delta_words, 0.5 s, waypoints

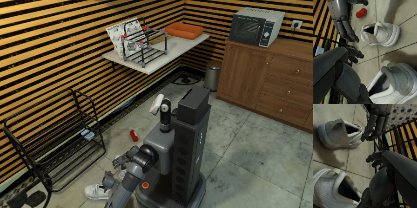R -316 1471 1108, -17 91 37, -92 -1 -39, 96, tips 17 -23 116, 30 116 117, 6 118 119, -19 118 115. L -414 1475 933, -40 92 2, -7 -1 -100, 96, tips 17 23 117, 30 -117 117, 6 -117 119, -19 -117 115. Base. Camera 1642, -1 60 80, 100 2 0

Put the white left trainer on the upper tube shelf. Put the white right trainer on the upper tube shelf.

R left 8 down 93 away 34 tipright 1t500500500i500501500m500500500r500500500 L left 34 down 91 away 5 tipaway 0t500500500i500500501m500500500r500500500 B500500500
